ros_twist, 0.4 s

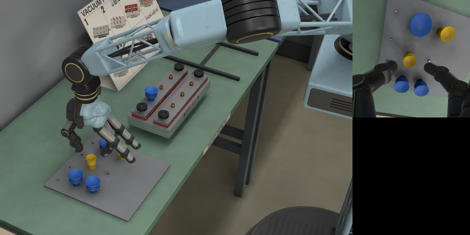R 702 412 74, -3 -1 -100, -99 -13 3, 50, tips 0 -38 175, 30 122 159, 0 35 178, -30 125 157. Base. Camera 105 1472 1144, 25 -75 -62, -93 -35 5

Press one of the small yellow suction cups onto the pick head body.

twist: {linear: {x: 0.001, y: 0.002, z: -0.016}, angular: {x: 0.00, y: 0.00, z: 0.00}}
gripper: {position: 0.050}
thumb: {thumb_x: 0.000, thumb_y: 0.000, thumb_z: 0.000}
index: {index_x: 0.000, index_y: 0.000, index_z: 0.000}
middle: {middle_x: 0.000, middle_y: 0.000, middle_z: 0.000}
ring: {ring_x: 0.000, ring_y: 0.000, ring_z: 0.000}
cmd_vel: {linear: {x: 0.000, y: 0.000}, angular: {z: 0.000}}
